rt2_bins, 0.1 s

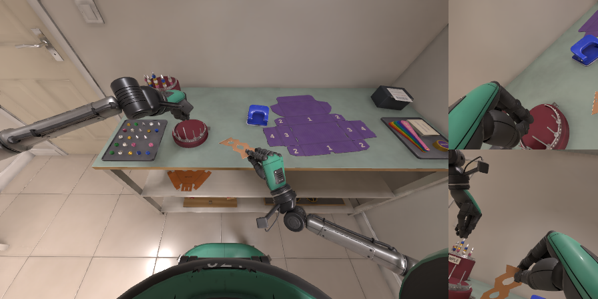R 416 -79 905, 79 52 -32, 39 -2 92, 0, tips 14 41 126, 16 53 126, 7 45 63, -10 43 56, -22 42 51. L 528 138 962, 23 -6 -97, -95 20 -23, 0, tips 12 -45 122, 23 -50 126, 4 -52 126, -12 -51 122, -27 -53 109. Base. Head 0 46. Camera 127 2 1302, 61 0 -79, 0 -100 0

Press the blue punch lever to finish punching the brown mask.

0 126 127 122 129 129 125 255 128 128 128 128 128 128 128 128 128 128 128 128 128 128 128 128 128 128 128 128 128 255 128 128 128 128 128 128 128 128 128 128 128 128 128 128 128 128 128 128 128 128
